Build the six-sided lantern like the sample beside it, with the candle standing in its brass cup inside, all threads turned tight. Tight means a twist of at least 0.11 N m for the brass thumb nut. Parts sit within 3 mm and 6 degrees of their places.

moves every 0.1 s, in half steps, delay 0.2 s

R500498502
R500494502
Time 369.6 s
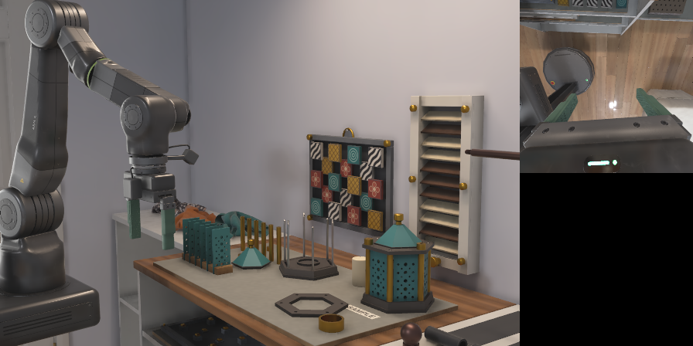C507 R447565542500600500564500423110e391459599

R498486501
R498476501
R500470502
R500472502
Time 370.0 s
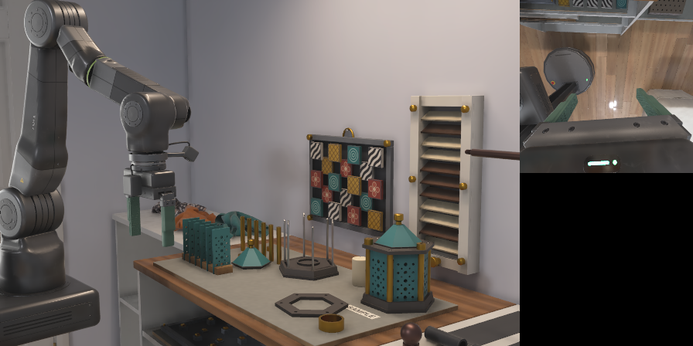C507 R447563542500600500563500423110e391459599

R500480502
R500488502
R500496502
hold
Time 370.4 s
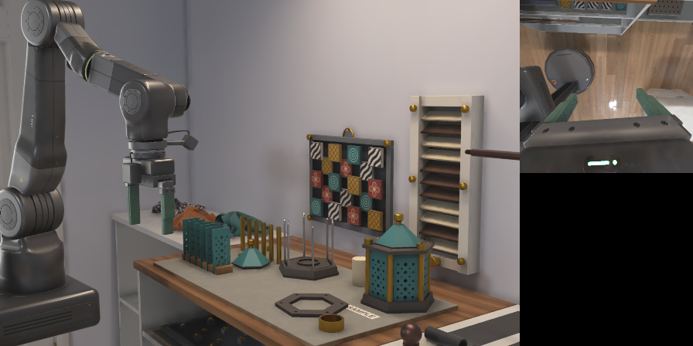C507 R447558542500600500563500423110e389458600

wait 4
R497498503
hold
hold
hold
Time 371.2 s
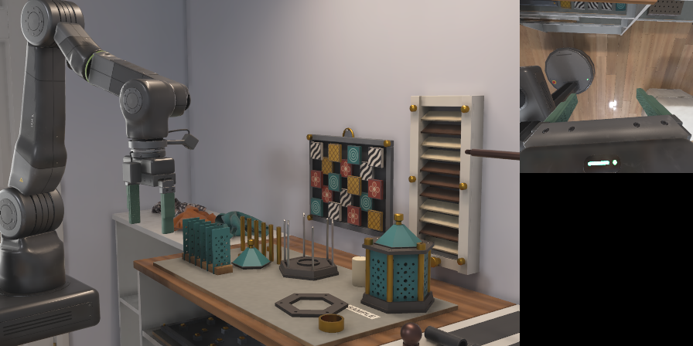C507 R447558542500600500563500423110e388458601

B501499499
B510496492
B524490482
R505500505 B537484472
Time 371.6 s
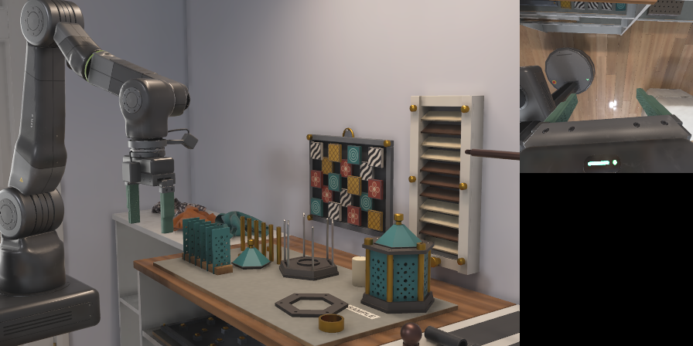C507 R447558542500600500563500423110e388458601

B544481467
B542482468
B533486475
B518492485
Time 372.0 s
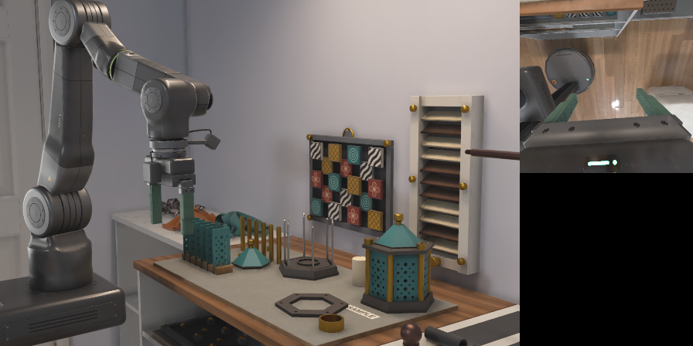C507 R459558539500600500556500417110e403458602

hold
hold
hold
hold
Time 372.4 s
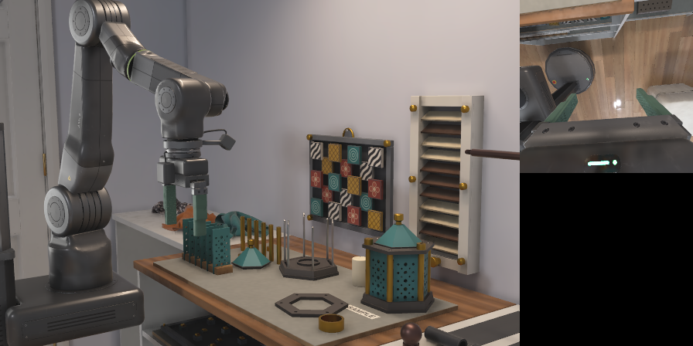C507 R463558537500600500553500415110e412458603

hold
hold
hold
R508496508500500500466
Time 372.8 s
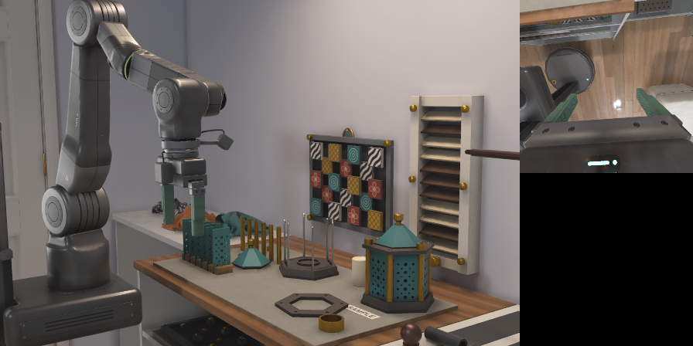C507 R462558537500600500553500415110e412458602

R523496516
R549506526
R569516537
R584526544
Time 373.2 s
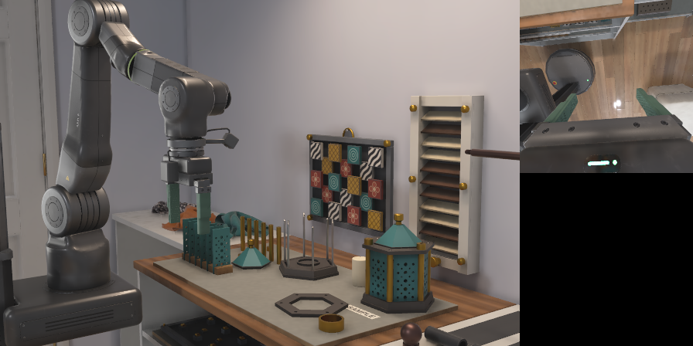C507 R466558539500600500553500415110e413458603

R587532549
R589534549
R589534549
R588536547
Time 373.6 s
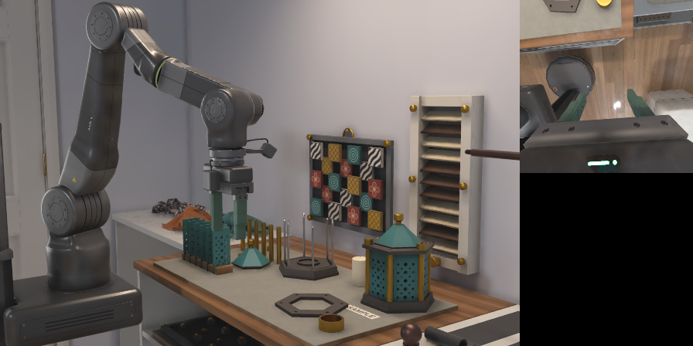C507 R485564548499600500553500415076e422461602

R588538547
R586540547
R586540547
R586540545
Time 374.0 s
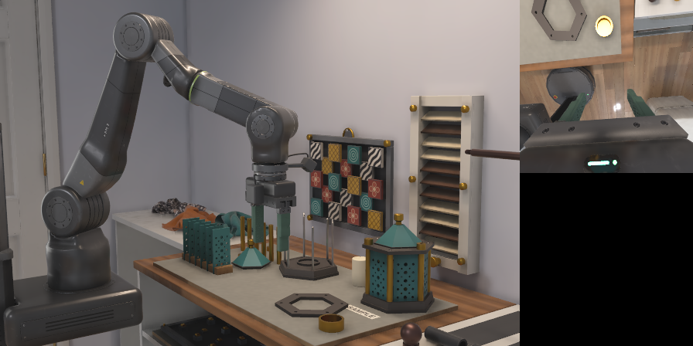C507 R505572558499600500553500415076e436467602

R584542544
R576540542
R568536536
R551534528
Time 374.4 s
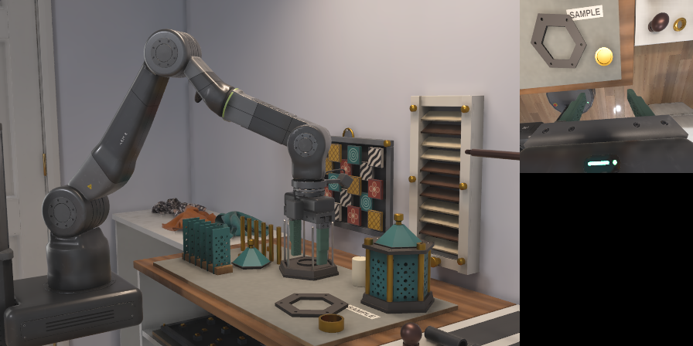C507 R524582568499600500553501415076e451475604

R533532518
R514524509
R501516502
R496508501
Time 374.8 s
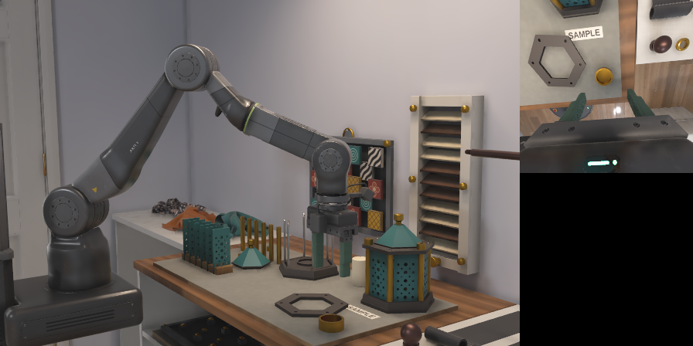C507 R534590573499600500553500415076e461483606

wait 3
R498498500
hold
R497496497
hold
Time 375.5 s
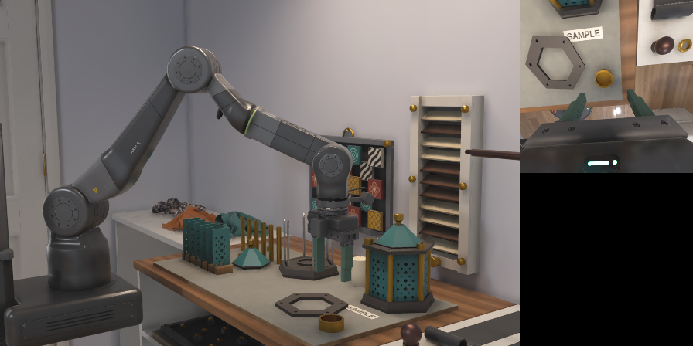C507 R535592573500600500553500415076e463484606

hold
hold
R497510503
R496526507
R496550509
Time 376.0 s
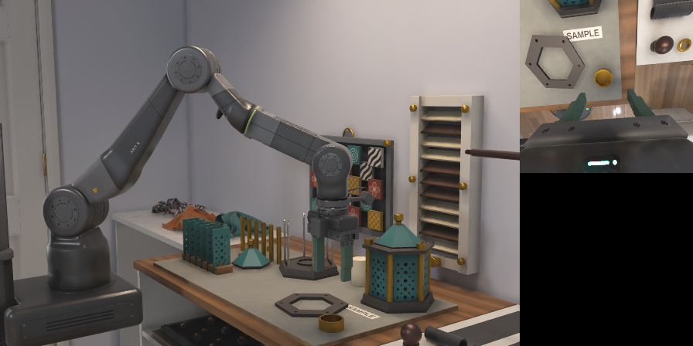C507 R534591573500600500553500415076e462484605

R496570509
R496576507
R497570505
R497558505
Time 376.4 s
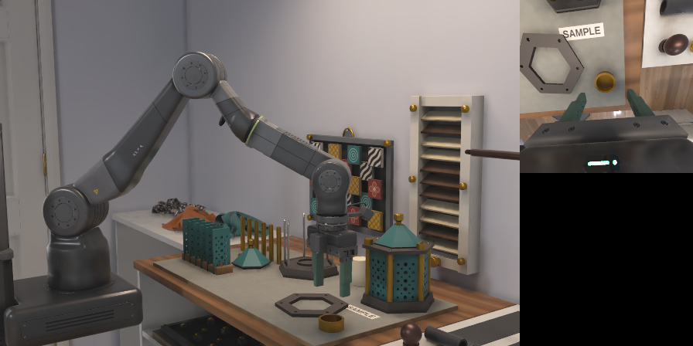C507 R534602574500600500553500415076e467488605

R497546503
R498530501
R498516500
hold
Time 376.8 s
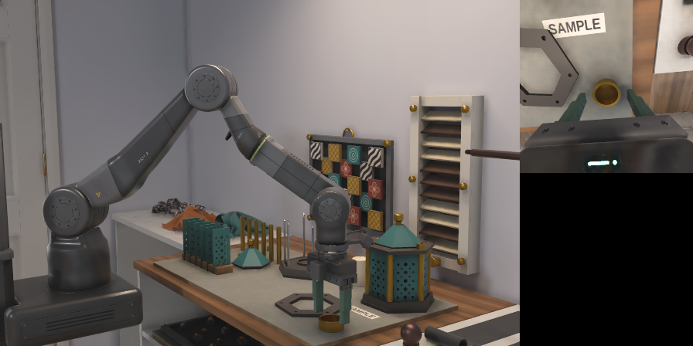C507 R534616575500600500553500415076e472494605

R498500500
hold
hold
R498498501498500500470
hold
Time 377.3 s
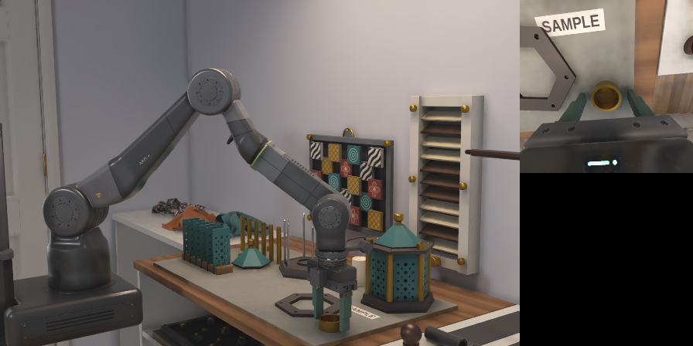C507 R534618575500600500553500415076e473496604

hold
hold
hold
hold
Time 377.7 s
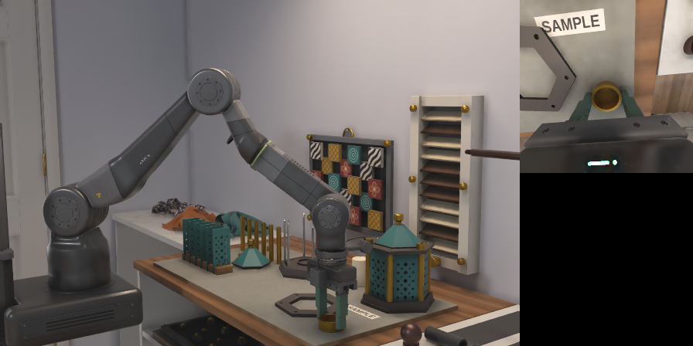C507 R534618575500600500553500415053e473496605

R498492500
R498480501500500500490
R497464512
R497452532
R496442554
R494436570500498500500
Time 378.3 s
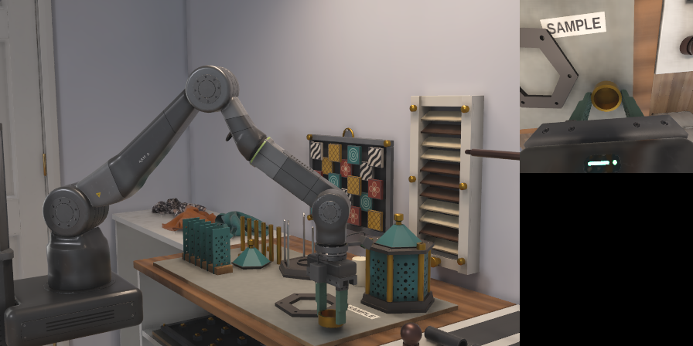C507 R534614576500600500553500415053e472493605

R494436581
R494440587
R494444589
R493446591502498500500
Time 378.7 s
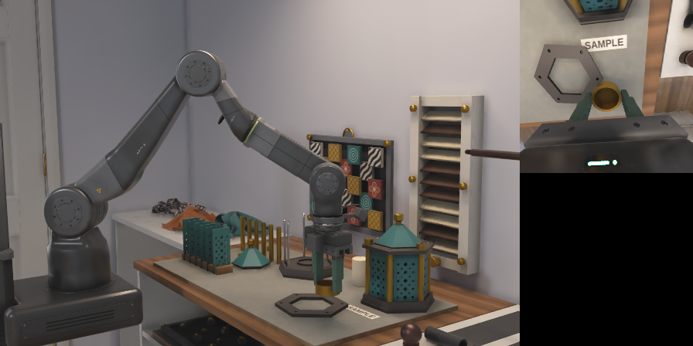C507 R534601591500600499554499416053e465485614

R495448591
R495450593500498500500
R495454593
R494456595
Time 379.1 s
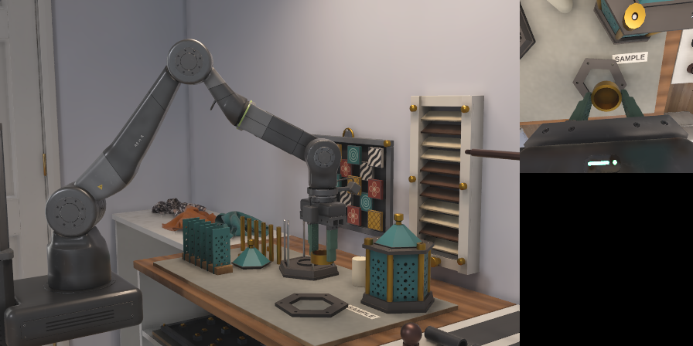C507 R533590611500600500555500416053e458478624

R494460595502498500500
R494462597
R493468599500498500500
R495472601
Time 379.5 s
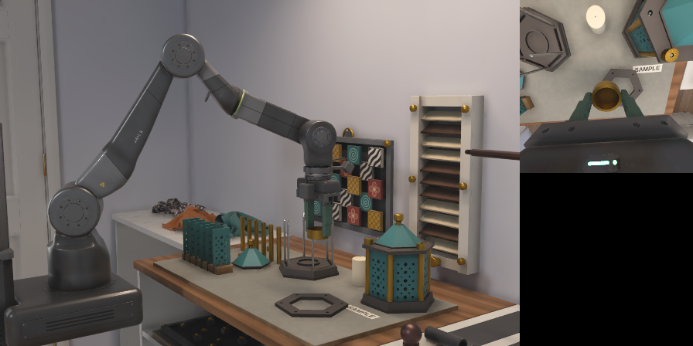C507 R532580632500600500556500417053e452475633

R495480601500498498500
R493488601
R493502601502498500500
R495518600
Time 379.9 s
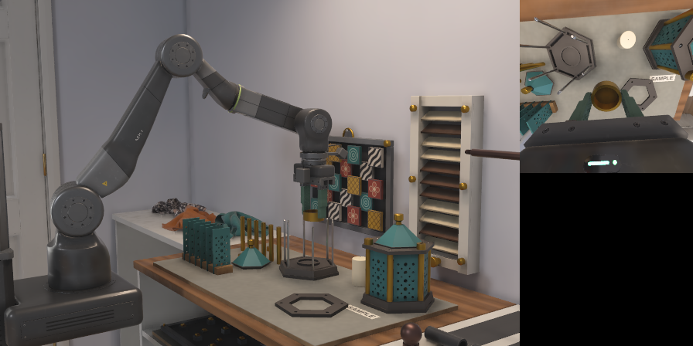C507 R532575654500600499557499418053e449474643

R495538591500498500500
R495560575
R496574552
R497578530
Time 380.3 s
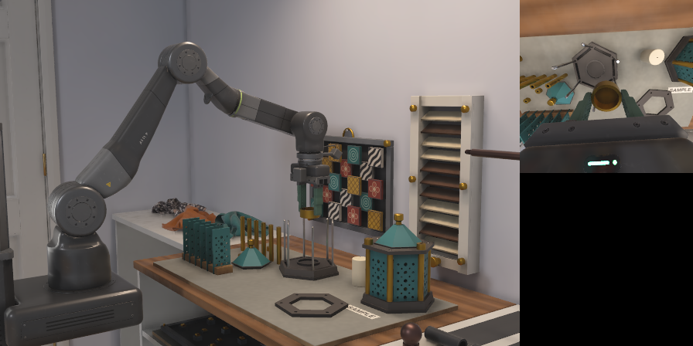C507 R531579676500600499558499418053e451479653

R497572512
R497560503
R498542500
R498524500
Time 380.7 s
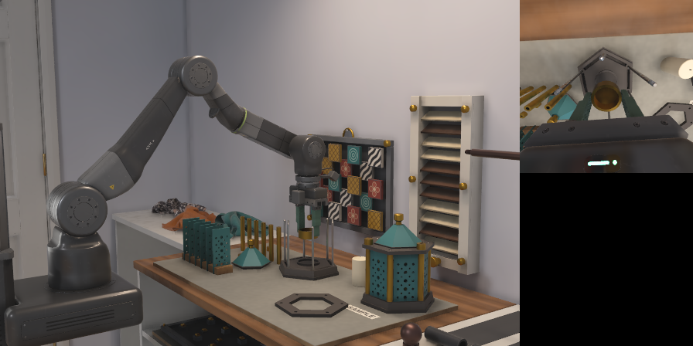C507 R530596684500600499558499418053e456486660

R498512500
hold
hold
hold
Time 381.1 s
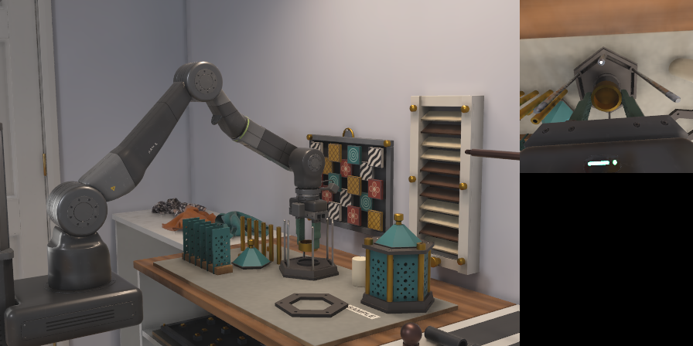C507 R530603684500600499558500419053e459489662

R499506498
R499516498
R499526498
R499530498
R498526500
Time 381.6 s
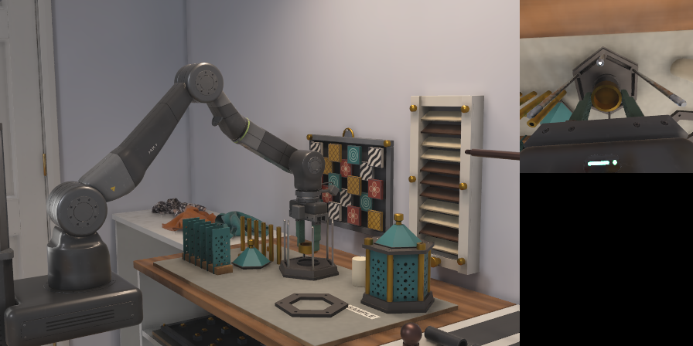C507 R530605684500600499558500419053e460490662

R498518500
R498514500
R498510500
hold
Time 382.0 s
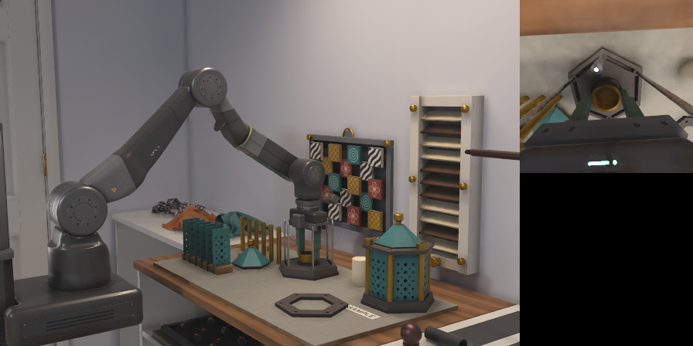C507 R530611684500600499558500419053e462493663

hold
R498500500500500500513
hold
hold
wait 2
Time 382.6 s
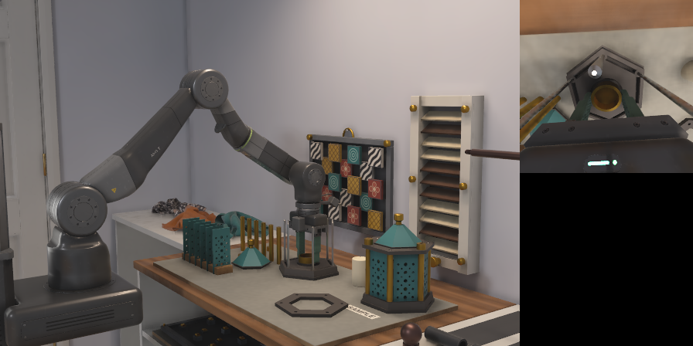C507 R530612684500600499558500419053e462494663

hold
R499496498
R498486500
R498472500
R498448500
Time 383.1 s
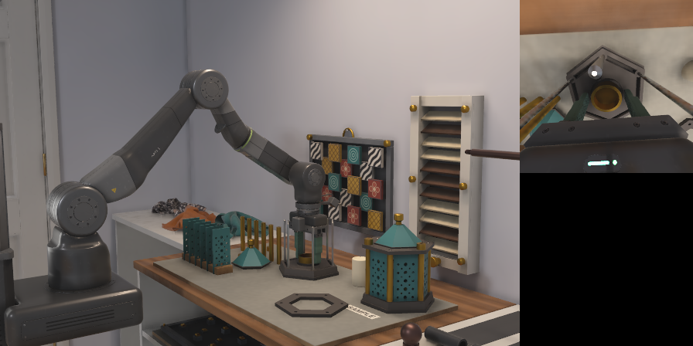C507 R530612683500600499558500419066e462494663

R500426498
R506410491
R514406483
R528412469
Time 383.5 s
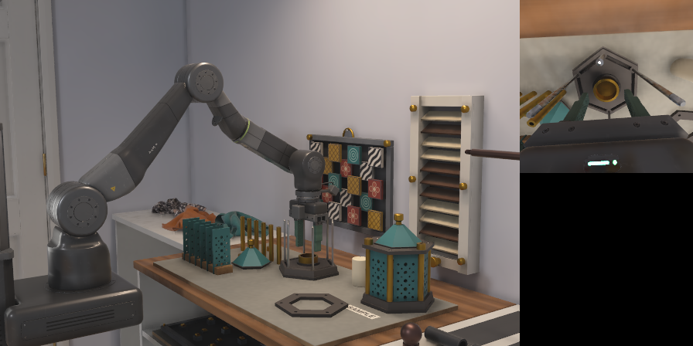C507 R531602683500600500558500419066e459489661

R541424454
R554442443
R560458436
R563478431
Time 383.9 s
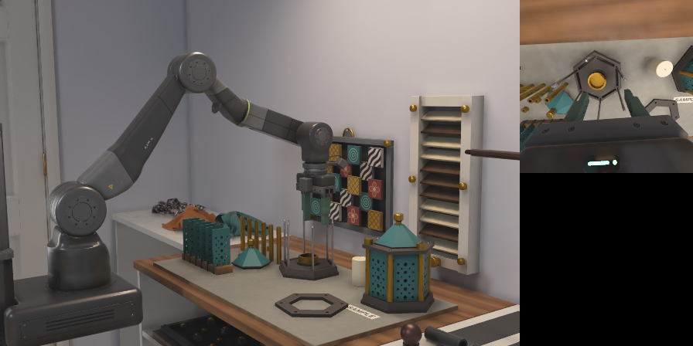C507 R537583677500600500558500419066e456484655

R566496429
R563522433
R555542441
R539558456
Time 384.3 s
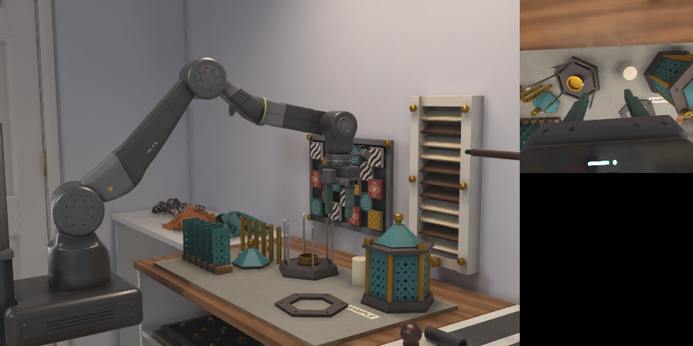C507 R551577662500600500558500419066e464489648

R525564473500500498500
R511558486
R503546495
R498530500
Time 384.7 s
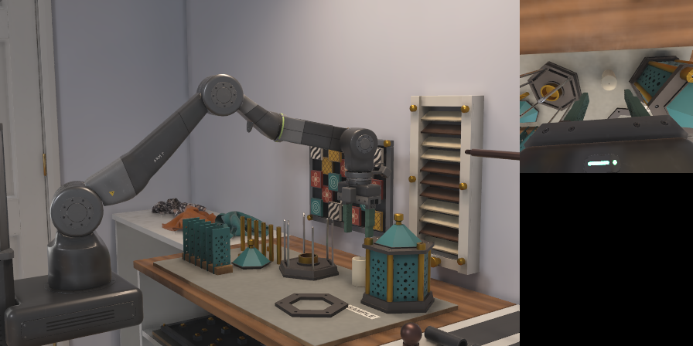C507 R561589652500600500558500419066e474499645

R496518501
hold
R498500501
hold
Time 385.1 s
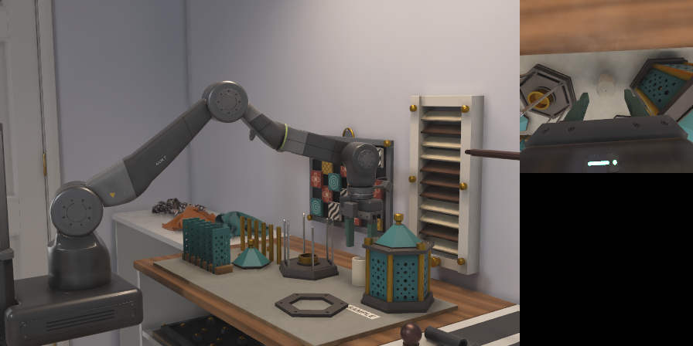C507 R561597651500600500558500419066e476502645

hold
R498512500
R498526500
R496538499
R496540499
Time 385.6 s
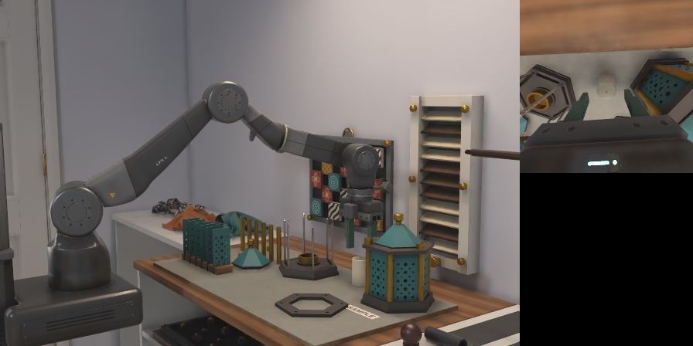C507 R561599651500600500558500419066e477502645

R498532500
R498518500
R498506501
hold
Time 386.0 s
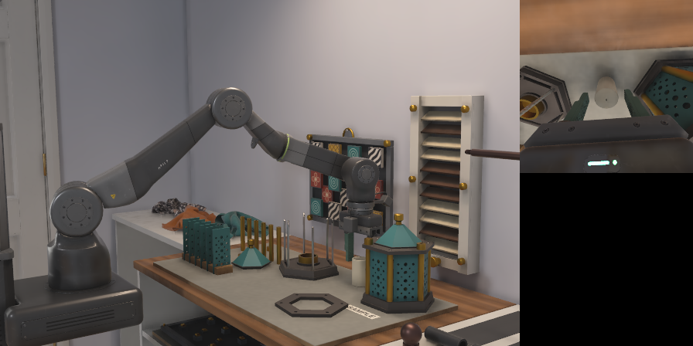C507 R561607651500600500558500419066e479506646

hold
R498498500
R498498500500500500472
hold
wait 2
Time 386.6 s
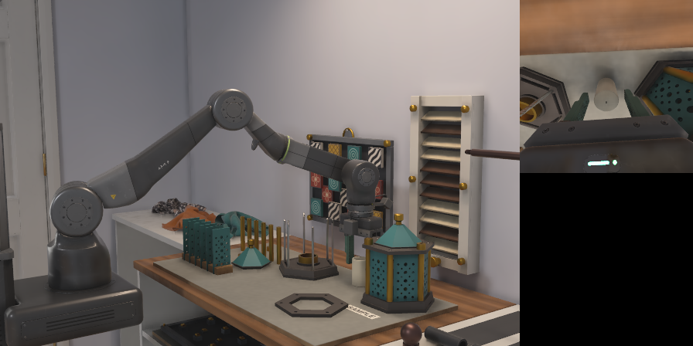C507 R561608651500600500558500419066e479506646

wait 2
R498496500
R498486500500500500496
R496470501
R496446501
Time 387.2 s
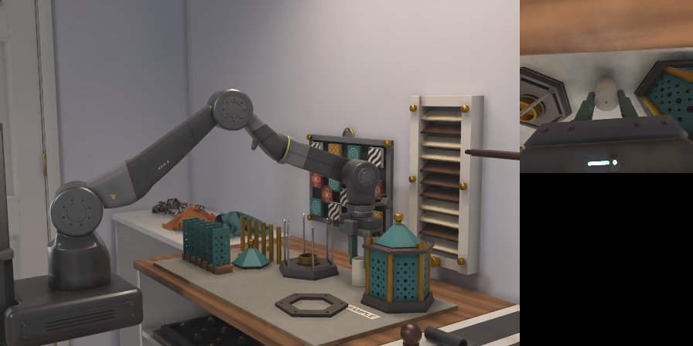C507 R561608651500600500558500419041e479506646

R495424503
R489408510
R481402518
R471406528
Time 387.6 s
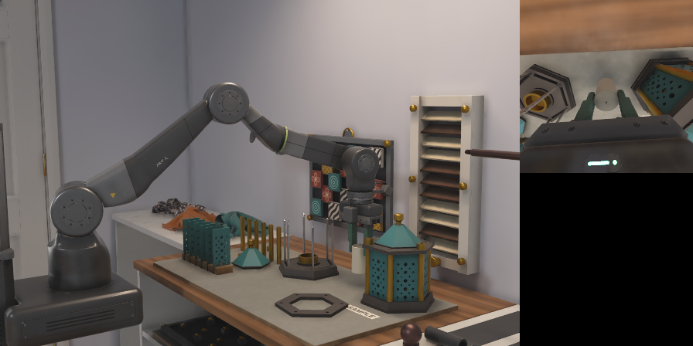C507 R561597651500600500558500419041e476501645

R463412537
R455420545
R447430551
R439444560
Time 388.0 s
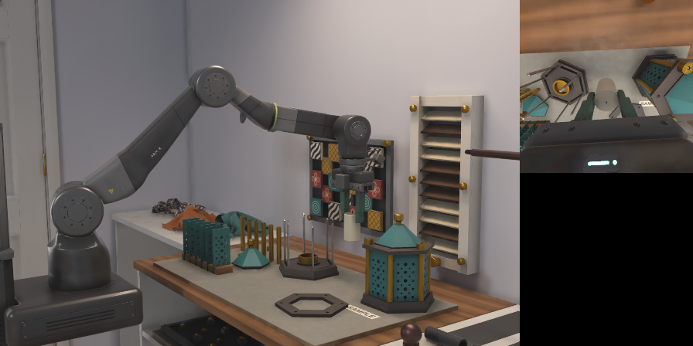C507 R556577657500600500558500419041e467491646

R434464565
R433494567
R438522564
R449552552
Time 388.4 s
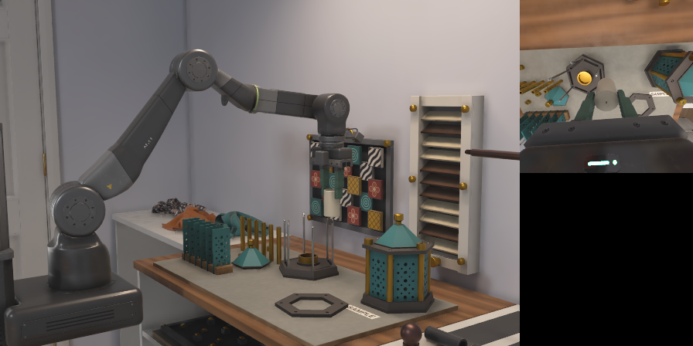C507 R543565670500600500558500419041e456482650

R460574538
R474582523
R485576511
R493562503
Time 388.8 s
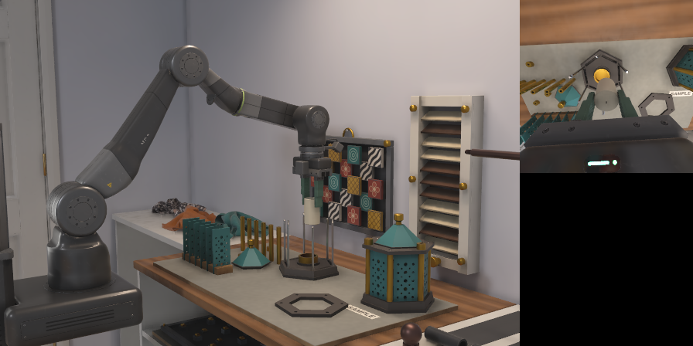C507 R532576682500600500558500419041e451480656

R496546501
R498532500
R498518500
R498506500
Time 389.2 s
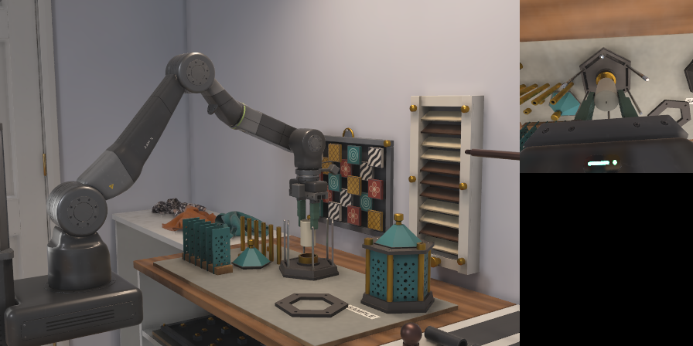C507 R530590683500600500558500419041e455484659

R498500500
hold
hold
R498506500
R498514500
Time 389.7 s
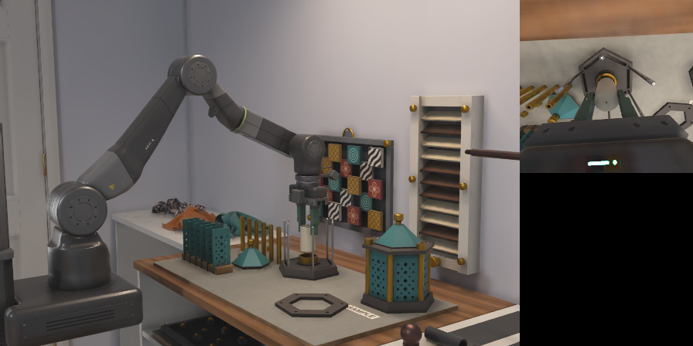C507 R530593683500600500558500419041e456485659

R498516500
R498516500
R498518500
R498520500
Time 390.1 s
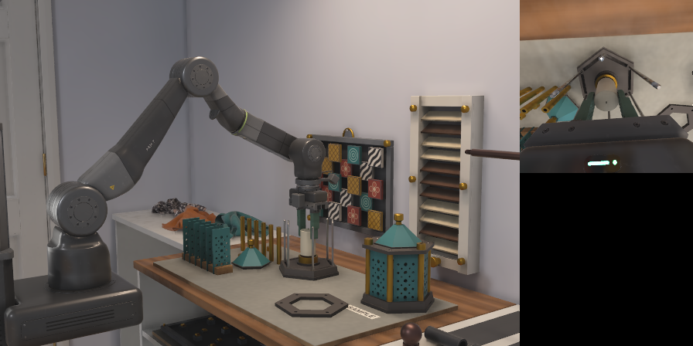C507 R530596683500600500558500419041e457486660

R498516500
R498510500
hold
hold
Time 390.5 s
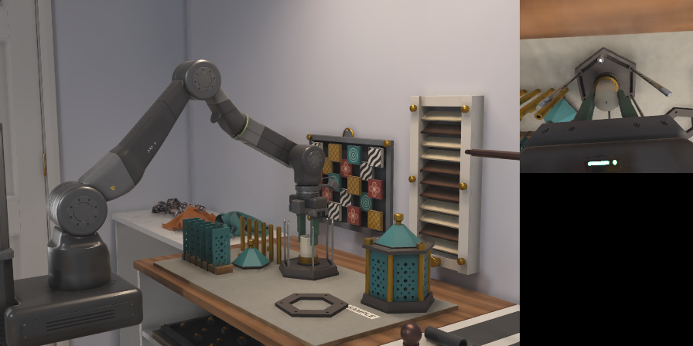C507 R530601684500600500558500419041e458488661

hold
R498498500500498500517
hold
hold
hold
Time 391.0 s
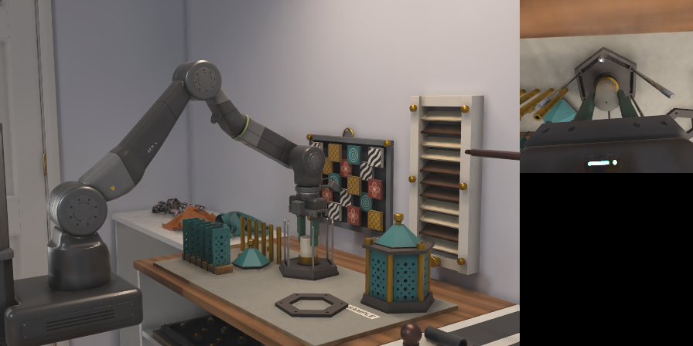C507 R530601684500600500559500419041e458488661

hold
hold
R498492500
R498478500
R498456501
